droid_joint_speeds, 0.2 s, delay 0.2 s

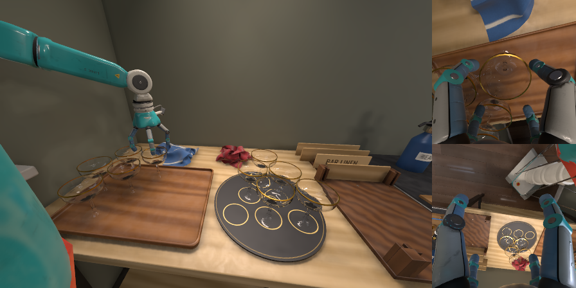R joints 96 58 -56 123 116 -101 0, 318 -162 439, 0 0 -100, 0 100 0, 126, tips 0 -73 123, 72 0 123, 0 72 123, -72 0 123. L joints 11 90 -29 100 -94 71 -8, 343 558 152, 1 0 -100, 93 -38 0, 98, tips 0 56 123, 55 0 124, 0 -56 124, -56 0 124. Torso joints 573. Head 42 25. Camera 145 62 380, 67 61 -42, 67 -74 0

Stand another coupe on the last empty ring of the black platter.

[0.00, 0.00, 0.00, 0.01, 0.00, 0.00, 0.00, 0.00, 0.000, 0.000, 0.000, 0.000, 0.000, 0.000, 0.000, 0.000, 0.000, 0.000, 0.000, 0.000, 0.00, -0.14, -0.08, -0.08, -0.13, -0.06, 0.00, 0.22, 0.000, 0.000, 0.000, 0.000, 0.000, 0.000, 0.000, 0.000, 0.000, 0.000, 0.000, 0.000, 0.000, 0.00, 0.00]
